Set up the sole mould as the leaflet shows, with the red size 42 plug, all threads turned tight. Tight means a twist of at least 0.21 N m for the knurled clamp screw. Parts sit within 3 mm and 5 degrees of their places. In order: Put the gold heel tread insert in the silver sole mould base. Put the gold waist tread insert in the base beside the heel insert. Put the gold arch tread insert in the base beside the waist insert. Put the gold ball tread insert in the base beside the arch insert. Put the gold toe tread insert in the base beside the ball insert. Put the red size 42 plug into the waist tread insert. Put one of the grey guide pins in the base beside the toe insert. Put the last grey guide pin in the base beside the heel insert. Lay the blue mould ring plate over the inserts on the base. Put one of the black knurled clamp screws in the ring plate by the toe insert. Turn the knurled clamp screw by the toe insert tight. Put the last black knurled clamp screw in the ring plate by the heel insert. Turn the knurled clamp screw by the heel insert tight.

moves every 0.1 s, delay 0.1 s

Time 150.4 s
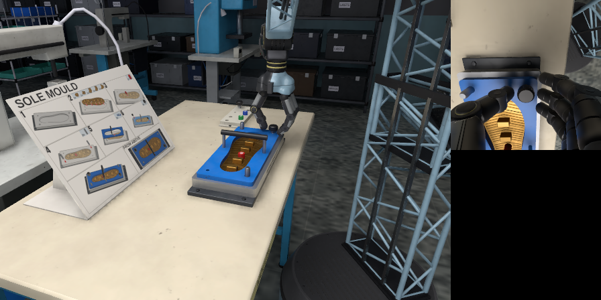C524 R539593507501600500596499473039t500468676i530530678m500530678r470530678e541460410

hold
hold
hold
Ri500499500
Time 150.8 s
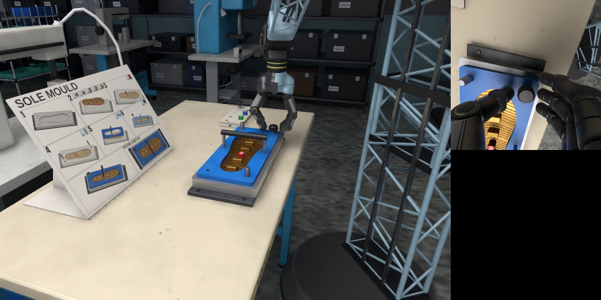C524 R539593507500600500599500483039t500468676i530530678m500530678r470530678e543462409

R500500500500501500500t500504500i500495500m500496500r500496500
hold
R500500500500503500500t500504500i500495500m500496500r500496500
R500500500500512500500t500504500i500495500m500496500r500496500
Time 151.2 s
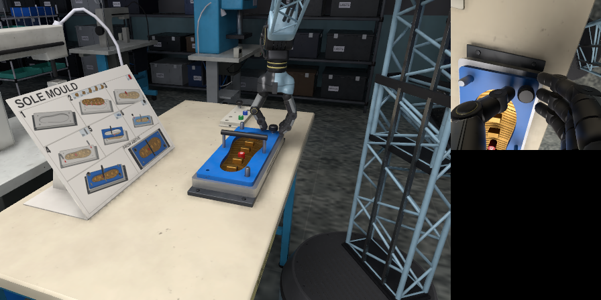C524 R539593507500600500598500482033t500471676i530526678m500527678r470527678e542461409

R500500500500524500500t500504500m500496500r500496500
R500500500500540500500t500504500m500496500r500496500
R500500500500552500500t500505498i500498499m500498499r500499499
R500500500500558500500t500511496i500494498m500494498r500496499
